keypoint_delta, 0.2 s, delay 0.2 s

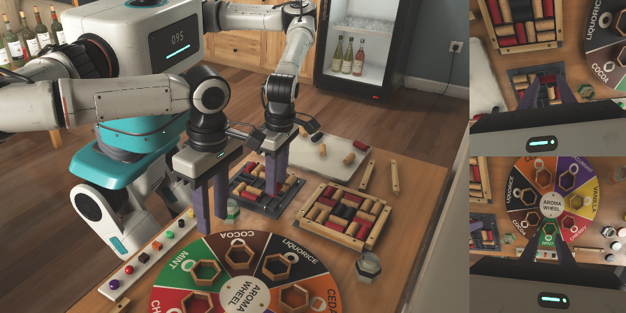R -46 501 552, 0 100 0, -59 0 -81, 40. L 97 605 796, 0 100 1, -53 1 -85, 44. Base. Camera 668, -1 55 84, 100 1 0

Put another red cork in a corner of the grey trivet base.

R500500500 L495503487505500504497501492 B500500500
